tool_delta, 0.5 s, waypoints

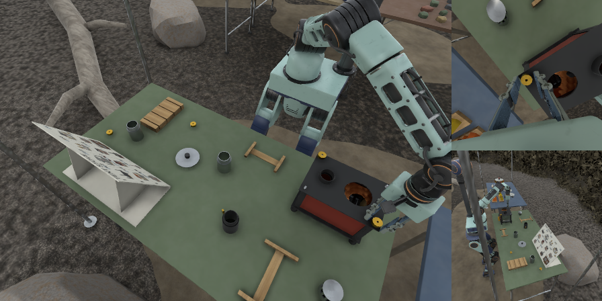R 432 679 263, 0 100 1, -63 -1 78, 37. Base. Camera 866, 0 80 60, 100 0 0

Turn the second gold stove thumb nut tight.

R499500500500500381500 B500500500
